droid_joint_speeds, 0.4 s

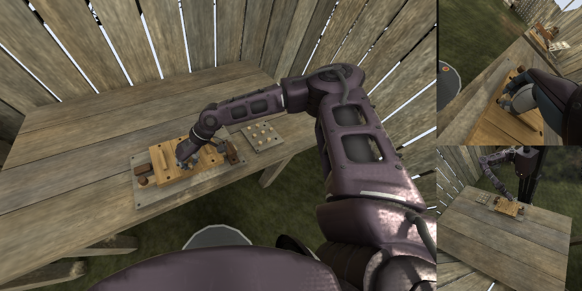R joints 96 22 -113 109 114 -37 -40, 368 74 83, 0 0 -100, -35 94 0, 12, tips 13 27 104, 20 51 105, 5 51 105, -8 34 52, -18 34 47. Torso joints 644. Base. Camera 124 -7 534, 58 -4 -82, -7 -100 0

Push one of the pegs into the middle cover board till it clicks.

[-0.02, 0.00, -0.01, -0.01, -0.01, 0.01, -0.01, 1.00, 0.000, 0.000, 0.000, 0.000, 0.000, 0.000, 0.000, 0.000, 0.000, 0.000, 0.000, 0.000, 0.000, 0.000, 0.000, 0.000, 0.000, 0.000, 0.000]
